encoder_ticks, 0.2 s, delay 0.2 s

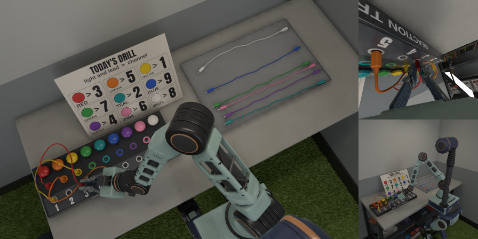R joints -19 41 30 130 -3 -38 -23, 386 454 70, 40 70 -59, -87 50 0, 11. Torso joints 281. Base. Camera 88 214 1178, 31 -15 -94, -45 -89 -1
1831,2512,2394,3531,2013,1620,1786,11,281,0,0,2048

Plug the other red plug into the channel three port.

1831,2512,2394,3531,2013,1621,1786,28,281,0,0,2048
